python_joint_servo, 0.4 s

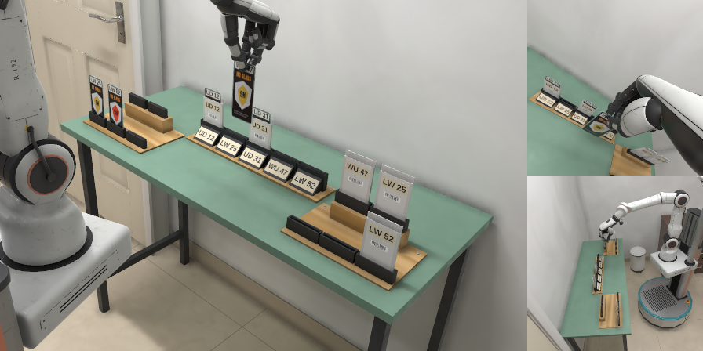R joints 21 -8 111 -9 41 -13, 584 -171 337, 8 -2 -100, 94 -33 9, 0, tips 22 58 176, 36 73 178, 11 74 177, -14 57 87, -29 54 77. Torso joints 492. Base. Camera -580 -690 770, 81 32 -50, 39 -92 5
arm.servo_j([0.363, -0.147, 1.939, -0.151, 0.718, -0.227])
arm.gripper.move(0.000)
arm.move_thumb(0.022, 0.058, 0.176)
arm.move_index(0.036, 0.073, 0.178)
arm.move_middle(0.011, 0.074, 0.177)
arm.move_ring(-0.014, 0.057, 0.087)
arm.move_little(-0.029, 0.054, 0.077)
torso.move(0.492)
base.move(0.000, 0.000, 0.000)

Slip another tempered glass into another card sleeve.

arm.servo_j([0.586, -0.073, 1.812, 0.039, 0.804, -0.582])
arm.move_thumb(0.026, 0.096, 0.158)
arm.move_index(0.029, 0.054, 0.169)
arm.move_middle(0.007, 0.055, 0.166)
arm.move_little(-0.028, 0.054, 0.077)
